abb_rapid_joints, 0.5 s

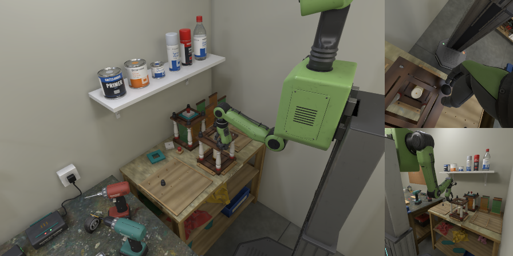R joints 9 -2 101 -112 -164, 450 -172 237, 55 -13 -83, -79 24 -56, 37, tips 15 21 125, 24 72 125, 6 73 126, -10 40 66. Torso joints 936. Base. Camera -13 730 1067, 47 -66 -58, -84 -55 -5
MoveAbsJ [9.3,-2.3,100.6,-112.2,-164.0], vmax, fine, tool0;
g_MoveTo 36.7;
Set_thumb [14.7,20.8,124.7];
Set_index [23.7,72.3,125.2];
Set_middle [6.1,72.9,125.6];
Set_ring [-9.9,40.0,66.1];
Set_torso [936.0];
Set_base [0.0,0.0,0.0];

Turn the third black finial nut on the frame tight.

MoveAbsJ [9.3,-2.3,100.5,-112.2,-163.9], vmax, fine, tool0;
g_MoveTo 10.0;
Set_thumb [14.8,30.6,124.2];
Set_index [23.8,64.6,125.3];
Set_middle [6.1,64.7,125.1];
Set_ring [-9.9,39.9,65.3];
